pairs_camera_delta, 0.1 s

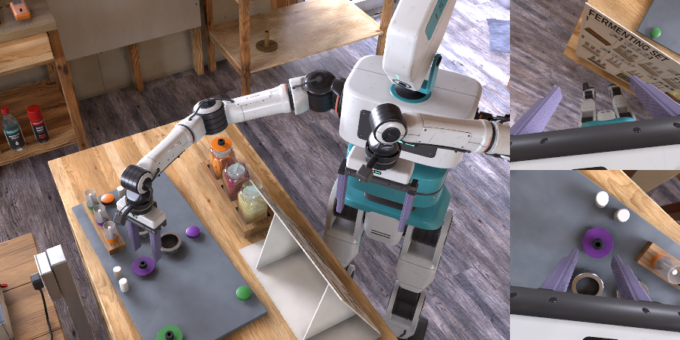R -296 221 1665, -2 77 64, -83 -37 42, 62. L 255 99 1340, 1 72 69, -91 -28 30, 128. Base. Camera 1374, -1 -72 -69

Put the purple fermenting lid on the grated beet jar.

R: position x=-14 y=+21 z=-10 rotation rx=-0.5 ry=-1.6 rz=+0.6 | L: position x=+0 y=+0 z=+0 rotation rx=+0.1 ry=+0.0 rz=+0.0 | base forward=+0 left=+0 turn_left=+0.0
